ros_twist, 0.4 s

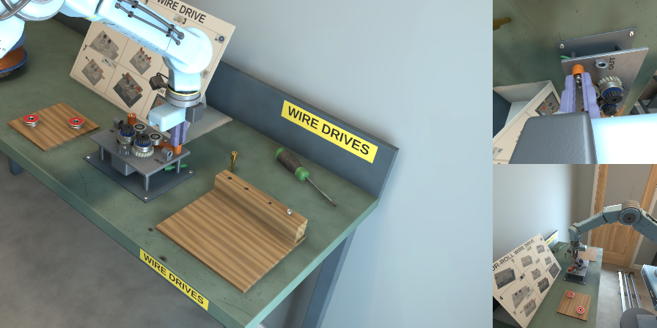R 684 -4 88, -1 0 -100, -100 -5 1, 9. Base. Camera -2 -619 707, 68 44 -59, 62 -77 14

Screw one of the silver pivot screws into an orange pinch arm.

twist: {linear: {x: -0.007, y: -0.010, z: 0.000}, angular: {x: -0.03, y: -0.01, z: -2.22}}
gripper: {position: 0.000}
cmd_vel: {linear: {x: 0.000, y: 0.000}, angular: {z: 0.000}}
